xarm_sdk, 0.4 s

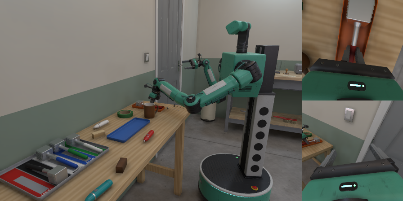R 418 -491 292, 99 15 -7, 17 -90 41, 110. L 711 7 21, 33 -9 -94, -34 -94 -2, 18. Base. Camera 580 1539 523, 8 -96 -28, -100 -8 -1
right.set_servo_cartesian([417.6, -491.3, 292.1, 99.9, -65.3, 89.7])
right.set_gripper_position(850)
left.set_servo_cartesian([711.3, 7.0, 21.4, -178.6, -19.8, -20.4])
left.set_gripper_position(137)
base.move(0.0, 0.0, 0.0)

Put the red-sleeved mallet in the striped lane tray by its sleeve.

right.set_servo_cartesian([417.2, -491.3, 292.3, 99.7, -65.2, 89.9])
left.set_servo_cartesian([711.7, 13.9, 85.3, -178.6, -20.3, -20.4])
left.set_gripper_position(0)
base.move(0.1, 0.0, 0.0)
